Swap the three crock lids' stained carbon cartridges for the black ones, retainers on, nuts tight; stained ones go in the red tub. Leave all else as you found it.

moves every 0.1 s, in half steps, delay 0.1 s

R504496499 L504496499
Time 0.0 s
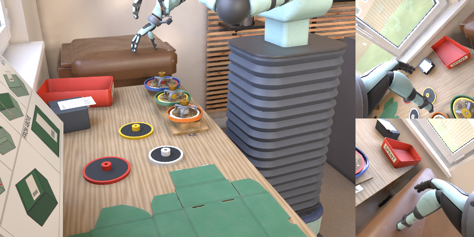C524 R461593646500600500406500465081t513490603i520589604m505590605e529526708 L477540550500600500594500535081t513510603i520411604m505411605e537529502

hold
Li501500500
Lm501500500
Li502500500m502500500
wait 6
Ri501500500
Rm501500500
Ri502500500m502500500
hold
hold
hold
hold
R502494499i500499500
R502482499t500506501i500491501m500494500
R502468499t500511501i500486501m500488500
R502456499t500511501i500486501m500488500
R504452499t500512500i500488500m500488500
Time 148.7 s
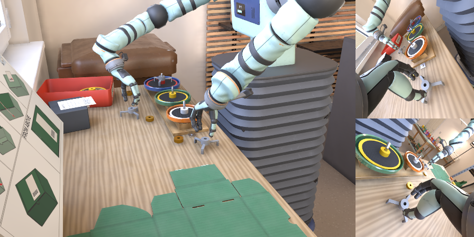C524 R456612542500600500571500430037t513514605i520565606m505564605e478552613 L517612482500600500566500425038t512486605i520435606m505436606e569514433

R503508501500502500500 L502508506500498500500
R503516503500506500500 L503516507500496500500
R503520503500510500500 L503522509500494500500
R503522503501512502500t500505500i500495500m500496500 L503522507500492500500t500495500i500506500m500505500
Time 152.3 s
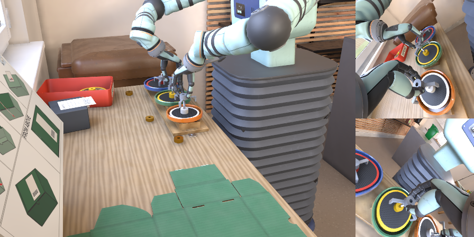C524 R492598557501600500597499525017t513524604i522555606m505553604e475545619 L503599521500600500572500430018t513477604i520448605m505445605e547531440

Rt504521493i496485495
hold
hold
hold
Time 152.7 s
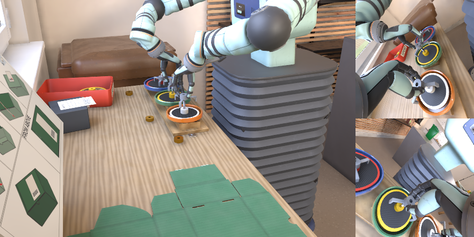C524 R492599557500600500597500525017t513524604i521555606m505552604e475546619 L503599521500600500572500430018t513477604i520448605m505445605e548532440

R501498504 L501496504
Rm500493497 L500496504
hold
hold
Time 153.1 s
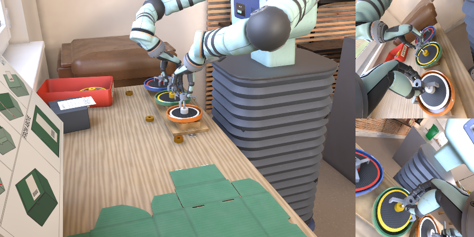C524 R492599557500600500597500525017t514524604i521555606m505552604e475546619 L503599521500600500572500430018t513477604i520448605m505445605e547532441

L503498501
R503498501 L503500503
R505500496 L504502505
R505504496 L504504505
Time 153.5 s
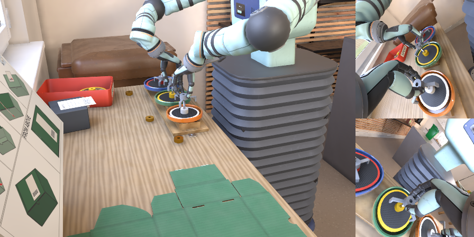C524 R492599557500600500597500525017t514524604i521555606m505552604e475546619 L503599521500600500572500430018t513477604i520448605m505445605e547532441

R502508499 L503506503
R503508501 L501508502
R503508501 L501508502
R501508502 L503508501
